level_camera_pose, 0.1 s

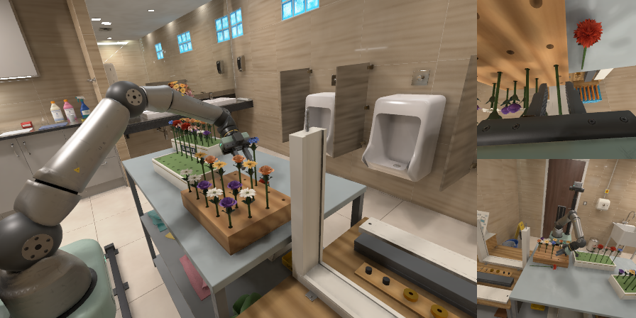R 0 311 753, 38 67 -64, 86 0 51, 28. Base. Camera 566, -4 35 93, 99 10 0
R500578438538567436586500551028 B500500500

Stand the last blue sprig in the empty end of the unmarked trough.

R504582434532567433590500543028
